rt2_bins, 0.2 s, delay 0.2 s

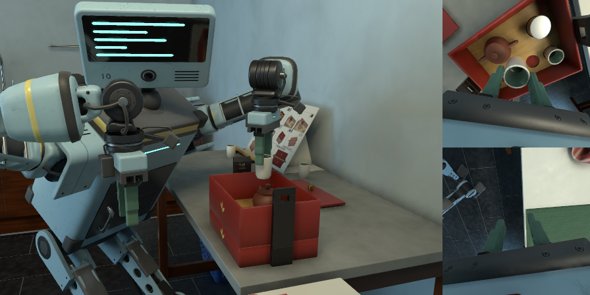R 411 -337 192, 1 0 -100, 88 -48 1, 41. L 464 75 220, 0 0 -100, 15 -99 0, 43. Base. Camera 955 -837 479, -55 81 -22, 83 56 1

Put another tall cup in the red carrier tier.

0 128 128 128 128 128 128 161 125 113 117 127 128 124 162 128 128 128
